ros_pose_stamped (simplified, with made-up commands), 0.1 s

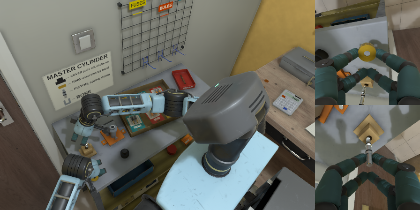R 532 114 114, 27 21 -94, -61 79 0, 5, tips 18 -8 131, 19 13 131, -19 6 130, -19 -6 130. L 403 158 58, 22 -25 -94, 35 92 -17, 22, tips 18 18 131, 19 -20 131, -19 -6 126, -19 6 126. Base. Camera 7 301 933, 41 -50 -76, -71 -70 8
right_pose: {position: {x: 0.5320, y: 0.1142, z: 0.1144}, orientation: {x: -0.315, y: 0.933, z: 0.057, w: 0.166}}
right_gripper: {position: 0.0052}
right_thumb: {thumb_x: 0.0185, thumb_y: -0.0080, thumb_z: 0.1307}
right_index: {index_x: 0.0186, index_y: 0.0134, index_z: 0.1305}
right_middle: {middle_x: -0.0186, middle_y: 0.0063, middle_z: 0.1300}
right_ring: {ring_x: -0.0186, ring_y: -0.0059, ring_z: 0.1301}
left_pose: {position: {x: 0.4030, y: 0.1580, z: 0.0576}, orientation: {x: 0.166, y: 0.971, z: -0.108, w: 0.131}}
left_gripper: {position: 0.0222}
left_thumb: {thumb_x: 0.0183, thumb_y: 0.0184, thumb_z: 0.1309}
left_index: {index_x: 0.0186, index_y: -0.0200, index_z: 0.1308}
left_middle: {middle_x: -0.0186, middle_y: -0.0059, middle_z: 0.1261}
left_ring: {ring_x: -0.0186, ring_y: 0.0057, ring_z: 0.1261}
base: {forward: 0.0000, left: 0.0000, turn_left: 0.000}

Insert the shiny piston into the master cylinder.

right_pose: {position: {x: 0.5270, y: 0.0659, z: 0.1493}, orientation: {x: -0.267, y: 0.948, z: 0.048, w: 0.168}}
right_gripper: {position: 0.0000}
right_thumb: {thumb_x: 0.0185, thumb_y: -0.0030, thumb_z: 0.1287}
right_index: {index_x: 0.0186, index_y: 0.0044, index_z: 0.1270}
right_middle: {middle_x: -0.0186, middle_y: -0.0007, middle_z: 0.1266}
right_ring: {ring_x: -0.0186, ring_y: 0.0021, ring_z: 0.1267}
left_pose: {position: {x: 0.4030, y: 0.1576, z: 0.0578}, orientation: {x: 0.166, y: 0.971, z: -0.107, w: 0.131}}
left_gripper: {position: 0.0075}
left_thumb: {thumb_x: 0.0183, thumb_y: 0.0025, thumb_z: 0.1253}
left_index: {index_x: 0.0196, index_y: 0.0039, index_z: 0.1199}
left_middle: {middle_x: -0.0186, middle_y: 0.0026, middle_z: 0.1220}
left_ring: {ring_x: -0.0186, ring_y: -0.0028, ring_z: 0.1219}
base: {forward: -0.0001, left: 0.0003, turn_left: 0.000}
